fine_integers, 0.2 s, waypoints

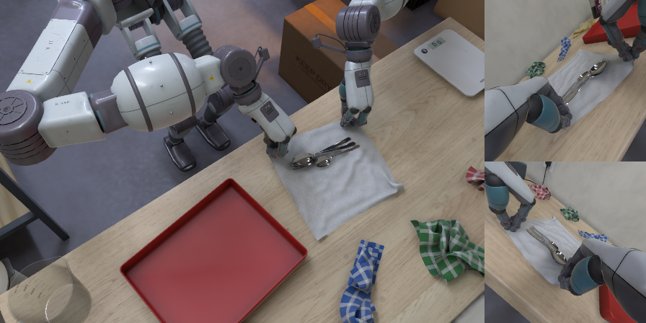R 653 -81 892, 0 0 -100, 98 18 0, 0, tips 20 52 153, 31 61 154, 7 58 153. L 689 140 870, 0 -1 -100, -93 37 0, 0, tips 21 -53 153, 30 -63 155, 6 -57 153. Base. Camera 1067 -472 1790, -41 29 -87, 58 81 0
65296,-8099,89216,-20128,-24064,-27,0,2030,5156,15316,3088,6072,15436,703,5835,15335,68918,14041,87029,17636,-25957,119,0,2067,-5281,15314,3037,-6287,15502,568,-5708,15302,0,0,0

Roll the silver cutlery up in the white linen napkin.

65344,-8099,89180,-20126,-24061,-21,5,2519,8573,13682,2771,3758,14355,708,4958,14809,69001,13992,87429,17635,-25949,98,0,2578,-8538,13766,2815,-3897,14383,682,-4961,14862,8,-4,2
